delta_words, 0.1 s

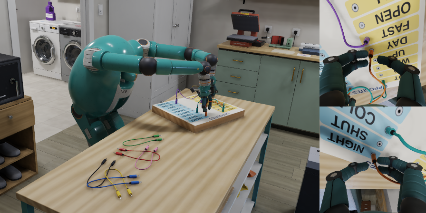R 288 624 1624, 16 99 -3, 34 -3 94, 17, tips 0 -17 130, 12 17 130, -12 17 131. L 315 624 1826, -1 100 1, 95 0 31, 17, tips 0 18 130, 12 -17 130, -12 -17 131. Base. Camera 705, 2 35 94, 100 -6 0

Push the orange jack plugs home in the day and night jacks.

R left 1 down 1 close 6t500505500i500495500m500495500 L right 0 close 6t500495500i500505500m500505500 B500500500
